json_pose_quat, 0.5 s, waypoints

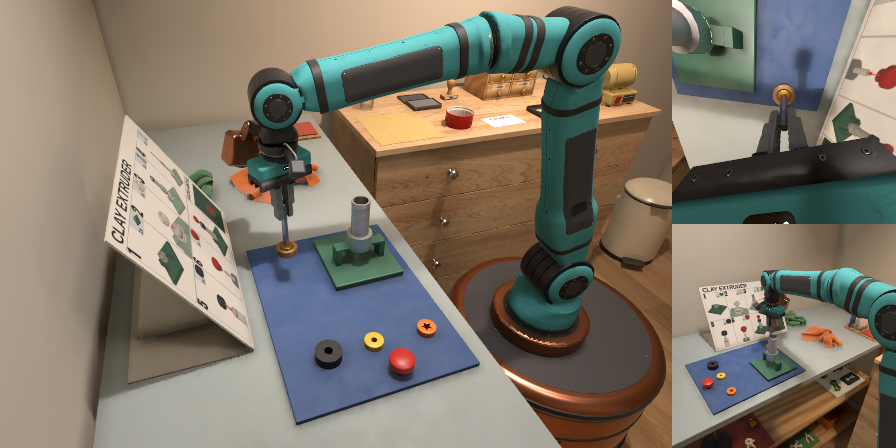R 767 -78 111, 0 0 -100, 93 36 0, 11. Camera 909 615 578, -28 -77 -58, -94 34 1
{"arm": {"position": [0.767, -0.078, 0.111], "rotation": [0.001, -0.568, -0.823, 0.002], "gripper": 0.011}}

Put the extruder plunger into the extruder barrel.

{"arm": {"position": [0.742, -0.061, 0.212], "rotation": [0.002, -0.412, -0.911, 0.003], "gripper": 0.000}}
